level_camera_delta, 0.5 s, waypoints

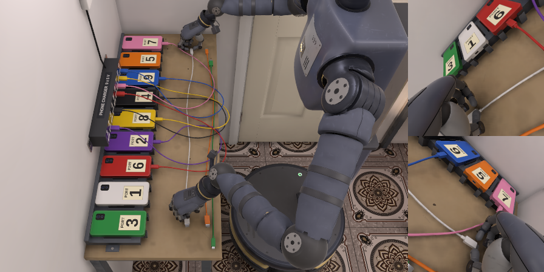R -52 1147 1246, -1 100 0, -99 -1 -14, 7, tips 17 31 106, 18 63 108, 7 43 74, -10 40 66, -21 39 60. L -52 1132 509, 1 99 -15, 100 0 6, 1, tips 18 -35 106, 18 -59 108, 6 -43 74, -9 -41 66, -21 -39 59. Base. Camera 1144, 0 82 58, 100 0 0

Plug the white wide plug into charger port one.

R504500470500500500501t500500500i500500500m500500500r500500499l500500500 L500504500500500500499t500500500i500500499m500500500r500500500l501500500 B500500500
